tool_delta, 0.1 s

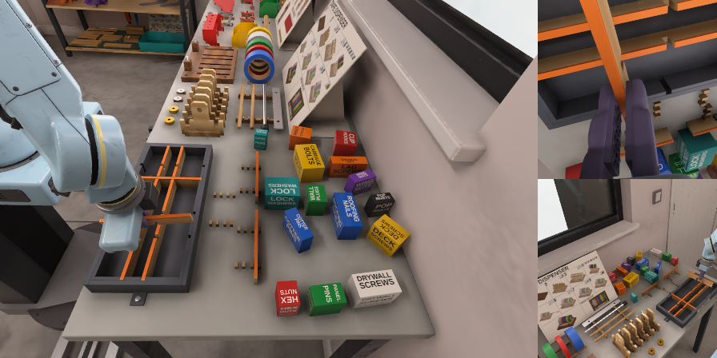R -197 409 284, 0 97 23, -11 -23 97, 5. Base. Camera 510, 4 73 69, 100 -6 0

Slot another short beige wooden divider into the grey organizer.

R509496520499498509495
